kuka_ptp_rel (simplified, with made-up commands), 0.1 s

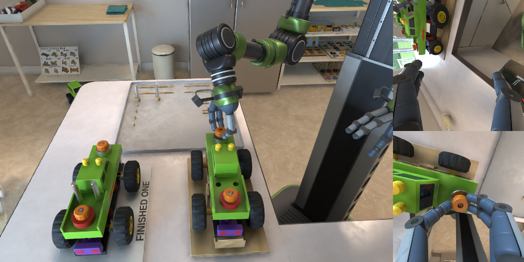R joints -3 10 103 35 -97 120, 533 -138 1085, -1 -5 -100, -30 -95 5, 25, tips 0 -20 143, 12 22 146, -12 23 146. L joints -21 -40 145 0 -100 1, 298 141 1100, 65 -24 -72, -68 25 -69, 126, tips 0 75 145, 12 -74 147, -12 -74 147. Torso joints 831. Base. Camera 965 287 1567, -49 -61 -63, -78 63 0

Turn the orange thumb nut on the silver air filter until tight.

R: PTP_REL {A1 0.02, A2 0.50, A3 -0.70, A4 0.58, A5 -1.99, A6 -2.90}
R: GRIP(26.9)
R: SET_thumb({thumb_x 0.0, thumb_y -2.0, thumb_z 0.0})
R: SET_middle({middle_x 0.0, middle_y -0.9, middle_z 0.0})
